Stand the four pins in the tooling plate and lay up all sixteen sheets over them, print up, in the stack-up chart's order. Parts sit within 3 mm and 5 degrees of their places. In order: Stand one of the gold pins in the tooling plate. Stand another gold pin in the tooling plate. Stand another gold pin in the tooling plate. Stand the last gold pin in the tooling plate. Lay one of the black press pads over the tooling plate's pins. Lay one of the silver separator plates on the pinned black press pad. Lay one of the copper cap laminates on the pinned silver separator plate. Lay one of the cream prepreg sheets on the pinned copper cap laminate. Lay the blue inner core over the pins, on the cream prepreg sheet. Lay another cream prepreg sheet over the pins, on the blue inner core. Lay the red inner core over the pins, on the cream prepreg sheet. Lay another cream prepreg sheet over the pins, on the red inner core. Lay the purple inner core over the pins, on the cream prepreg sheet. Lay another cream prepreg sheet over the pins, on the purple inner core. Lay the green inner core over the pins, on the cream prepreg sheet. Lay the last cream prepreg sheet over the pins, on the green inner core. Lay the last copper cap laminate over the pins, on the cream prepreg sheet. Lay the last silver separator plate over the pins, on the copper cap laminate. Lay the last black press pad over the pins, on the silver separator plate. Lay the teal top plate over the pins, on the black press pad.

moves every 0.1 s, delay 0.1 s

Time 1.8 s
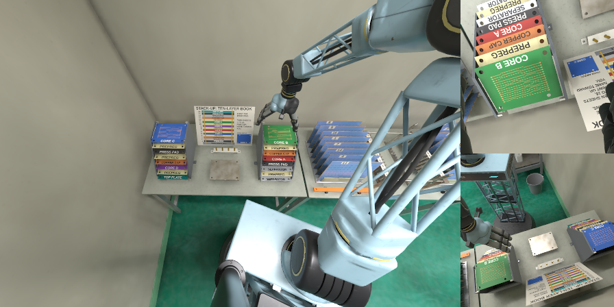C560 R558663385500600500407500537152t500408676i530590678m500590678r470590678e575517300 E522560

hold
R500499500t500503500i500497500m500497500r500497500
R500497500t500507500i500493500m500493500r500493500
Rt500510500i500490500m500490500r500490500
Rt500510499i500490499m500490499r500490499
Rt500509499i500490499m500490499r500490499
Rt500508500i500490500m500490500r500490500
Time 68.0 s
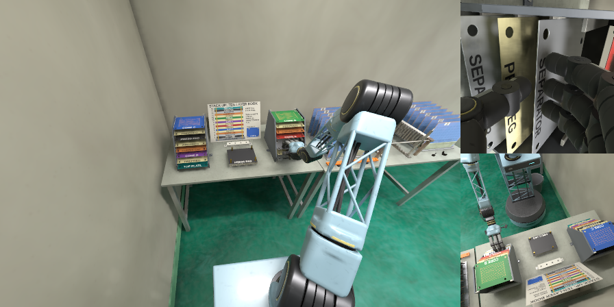C544 R600695468490558581493418557012t500482676i530516678m500516678r470517678e594557352 E494543

R498501513t500502500i500498500m500499500r500499500
R498500509t500505500i500495500m500496500r500496500
R499500505t500505500i500495500
Rt500502500i500501500m500496500r500496500
Ri500499499m500499500r500501500
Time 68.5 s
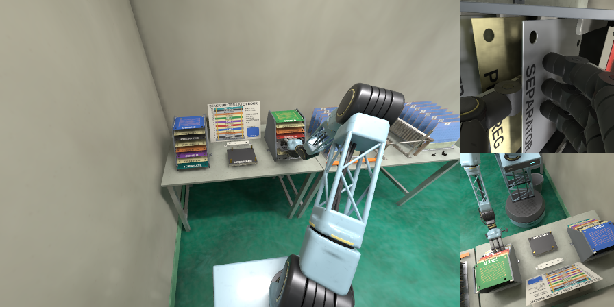C544 R599695473490558581493418557008t500484676i530514679m500514678r470514678e594559353 E494543

Rt500512495i500493497m500494498r500495498
Rt500523488i500486495m500489495r500489495
R500500499t500530483i500482493m500484493r500484493
R501498492502500500500m500484493
R502497484504500501500t500526486i500482493m500483493
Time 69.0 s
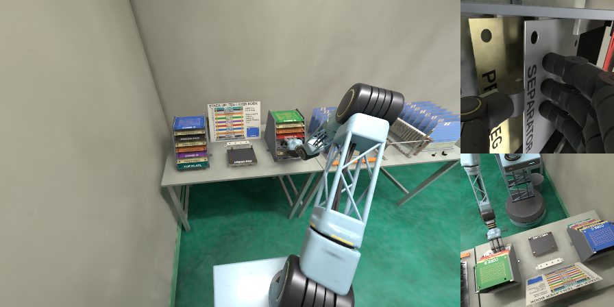C544 R599695473490556582493417556002t500488674i530513678m500514678r470513677e594559353 E494543

R503494479508500501500i500482492r500484493
R503492479512500501500t500524487m500484493
R502490481515500502500
R503489481516500502500
R504485478517500502500
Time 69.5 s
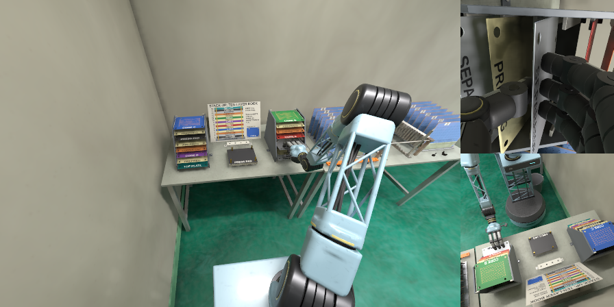C544 R600690463489535593496406535000t500492673i530511677m500511677r470512677e598559351 E494543

R504482473517500502500
R505477464517500502500t500520489m500485493
R505476457515500502500
R506480453511500501500
R505486454507500501500
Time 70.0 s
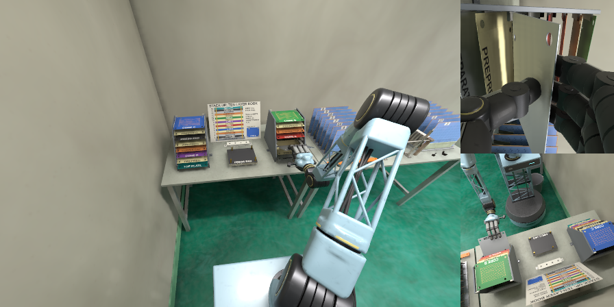C544 R602680446488512599499401512000t500493672i530511677m500511677r470511677e605560348 E494543

R498491461t500518490i500483492r500485493
R488495470
R473498482502499500500
R461500490
R451502495t500517491m500484492
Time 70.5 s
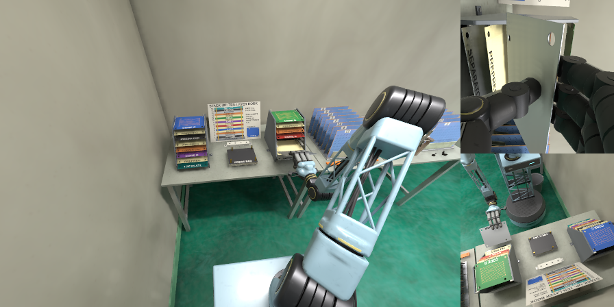C544 R596678430488508599500400508000t500493672i530511678m500511677r470511677e608557343 E494543

R446502495502500499500
R445503495
R446503496502500500500
R446504499e482513520
R446504502502500500500
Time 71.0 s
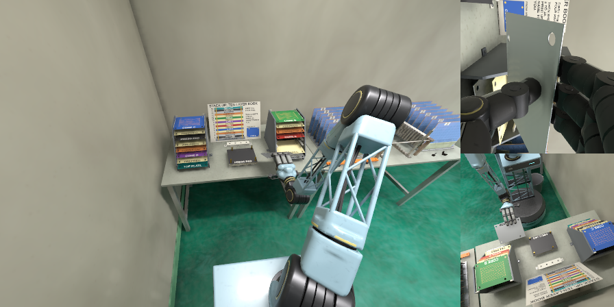C544 R566680428488507599500400507000t500493672i530511678m500511677r470511677e596561354 E494543

R447505507503499500500
R448506513504499500500t500517492
R450507520505500500500
R453507525505500500500
R455508528505500500500
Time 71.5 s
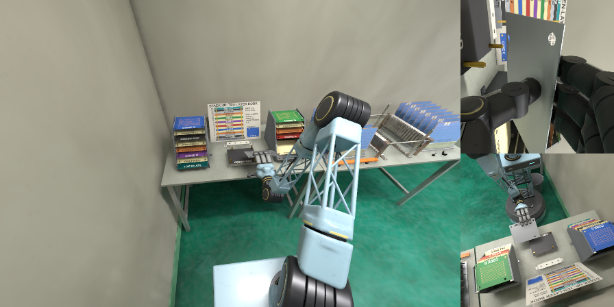C544 R539683436488501599500400501000t500493672i530511678m500511677r470511677e583572367 E494543

R457508531506499501500
R459509532506499501500t500516492i500482491m500484491
R462508530505500500500e478529518
R469507524505500500500
R476507519
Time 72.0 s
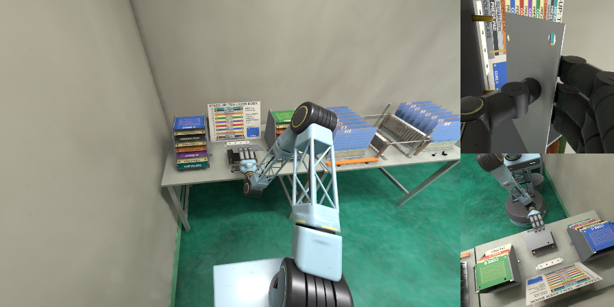C544 R519688451488492599501400492000t500493672i530511678m500511677r470511677e571586377 E494543

R486508512502500500500t500516493
R493506506
R498505502
hold
hold
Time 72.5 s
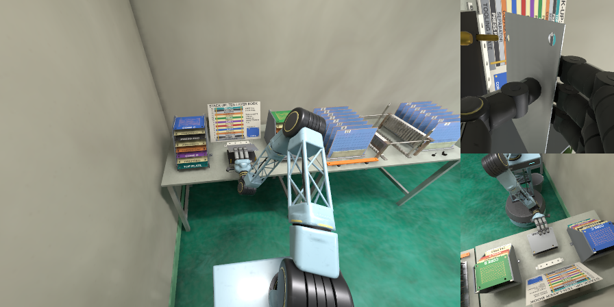C544 R514691455488490599502400490000t500493672i530511678m500511677r470510677e568591379 E494543

Rt500515494m500483491
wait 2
R500504500501500498500
R500510500502500497500
R500512500
R500510499500500499500
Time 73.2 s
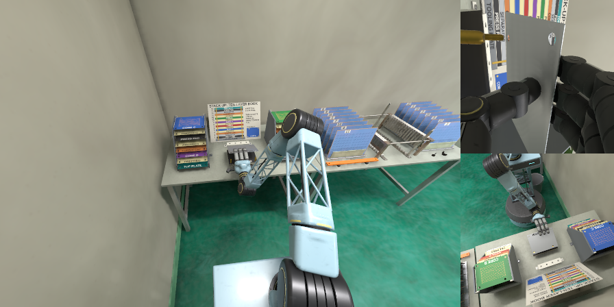C544 R515694455488489599499401489000t500492672i530511678m500511677r470510677e567593380 E494543

R500507498497500499500
R500506498494500499500
R501505497492500499500
R501506496491500499500t500514494i500481490r500485493
R500505497491500498500
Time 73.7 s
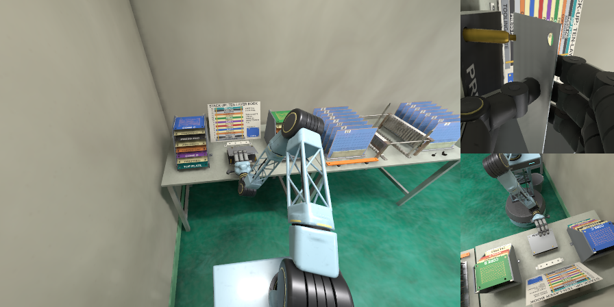C544 R515698454488499599498400498000t500492673i530511678m500510677r470510676e567592380 E494543

R500505497491500498500
R500504496490501499500
R501503495490501499500
R501502495490500498500
R501503495490500498500
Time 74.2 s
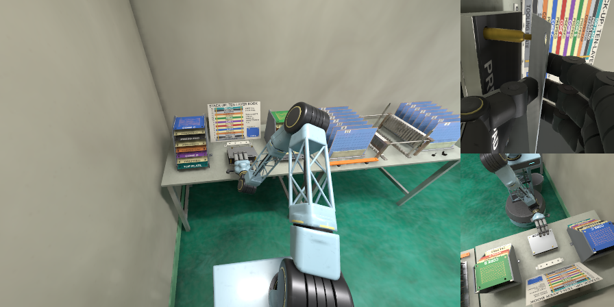C544 R515701452489515598496401515000t500490674i530510677m500509676r470508676e568584377 E494543

R500501496491500499500t500518492r500489494
R500501497491500499500e504483491
R501501497491500499500t500519491i500483492m500487493r500491495
R501501497491500498500t500522490i500482492m500486493r500489495
R500501497491500498500
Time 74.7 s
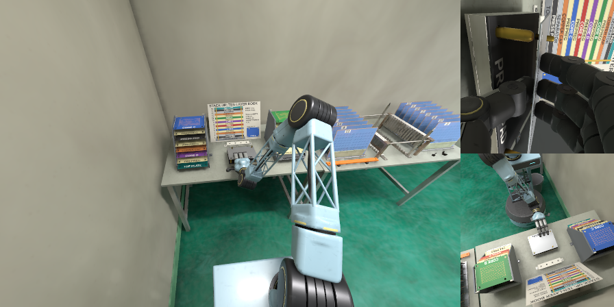C544 R515702452489530595495405530000t500489675i530509677m500508675r470506675e568576373 E494543

R500500497491500499500
R501501498491500499500
R501501498491500498500t500523488i500482491
R500501498491500498500
R500500498491500499500
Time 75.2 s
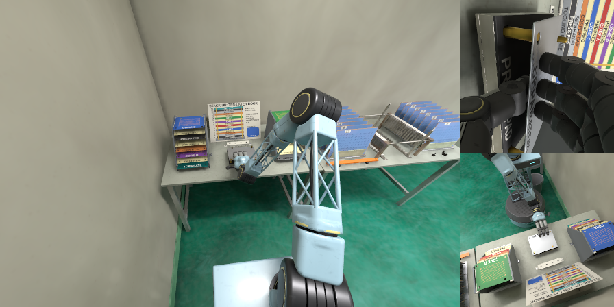C544 R515703452490544589493410543000t500488676i530509677m500508675r470506675e567569369 E494543

R500500498492501499500
R501500498493500499500
hold
R501500497t500525487m500487494r500490495
hold
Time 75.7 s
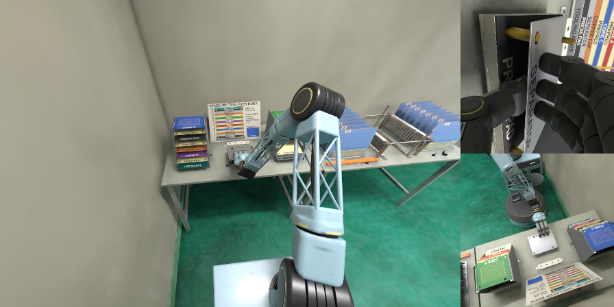C544 R515703452491552585492414551000t500488676i530509677m500508675r470507675e566564366 E494543

hold
hold
R500499499501500500500
hold
hold
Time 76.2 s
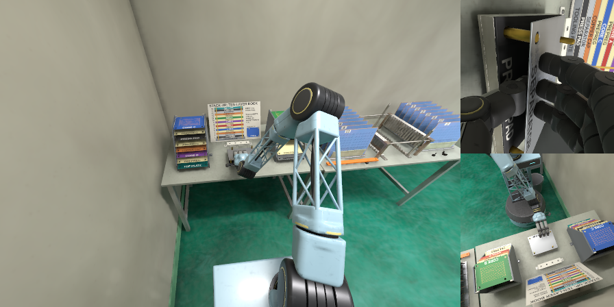C544 R515703452491551586493414550000t500488676i530509677m500507675r470507675e566564366 E494543

Rm500488495r500491496
R500499499501500500500
hold
hold
hold
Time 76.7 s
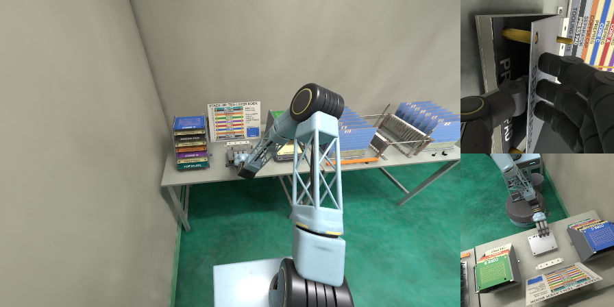C544 R515703452491550586493413549000t500488676i530508677m500507675r470507675e566565367 E494543

Rt500524487i500484492m500489495r500491496
R501501498498500499500t500511495i500492497m500495498r500496499
R501502497496500499500t500499500i500499500m500501500r500500501
R501502496t500498500i500501500m500501500r500501500
Rm500501500
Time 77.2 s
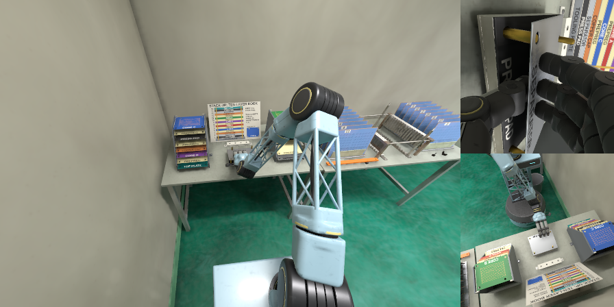C544 R515703452491552585493415552000t500486677i530510678m500509676r470508676e565564366 E494543

Ri500500499r500501499
Rt500499500i500499499m500501500
Rt500496500i500502499m500503500r500504500
Rm500504499
Ri500501499m500503499r500502500
Rt500499500m500501500
